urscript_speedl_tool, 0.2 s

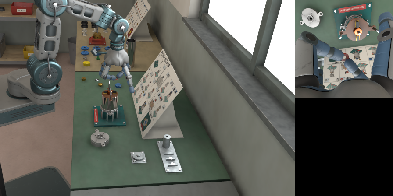R -83 699 1327, 1 100 0, 69 0 72, 10, tips 0 -14 127, 102 0 154, 0 15 127, -102 0 154. Base. Camera 919, 4 50 86, 100 -8 0

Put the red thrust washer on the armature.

speedl(in_tool([0.172, 0.043, 0.030, -0.02, 0.01, -0.51]), a=5)
rq_move(255)
set_thumb([0.000, 0.000, 0.000])
set_index([0.000, 0.000, 0.000])
set_middle([0.000, 0.000, 0.000])
set_ring([0.000, 0.000, 0.000])
set_base([0.000, 0.000, 0.00])
